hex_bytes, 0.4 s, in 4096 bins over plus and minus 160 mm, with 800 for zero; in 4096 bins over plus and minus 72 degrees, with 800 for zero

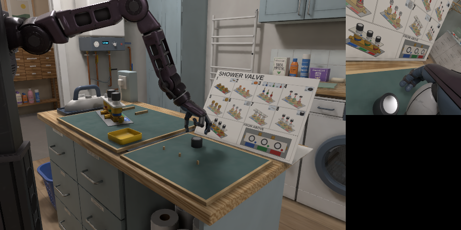R 87 305 895, 0 100 0, 99 0 -16, 54, tips 13 6 104, 20 72 105, 5 73 105, -9 34 55, -18 33 50. Base. Camera 372, 0 27 96, 100 0 0

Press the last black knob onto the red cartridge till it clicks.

80A80197480080080051A800800800800800800800800800800800800800800800800800800
